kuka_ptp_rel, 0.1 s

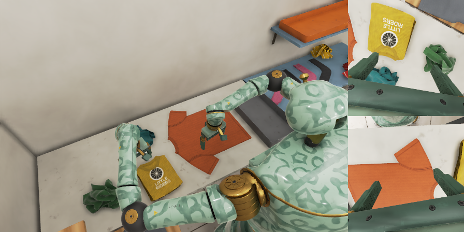R joints 99 -2 -105 89 -112 90 -124, 397 74 992, 0 0 -100, -12 99 0, 110. L joints 61 70 -47 99 126 -127 76, 439 443 1049, 0 0 -100, -12 99 0, 110. Torso joints 378. Base. Camera -97 492 1914, 60 -27 -75, -48 -88 -6

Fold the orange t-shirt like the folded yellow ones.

R: PTP_REL {A1 0.05, A2 0.05, A3 0.03, A4 0.25, A5 -0.06, A6 0.00, A7 0.20}
L: PTP_REL {A1 -0.04, A2 0.17, A3 0.03, A4 0.25, A5 0.05, A6 0.08, A7 0.07}
SET_base({forward 7.5, left 0.1, turn_left -0.53})
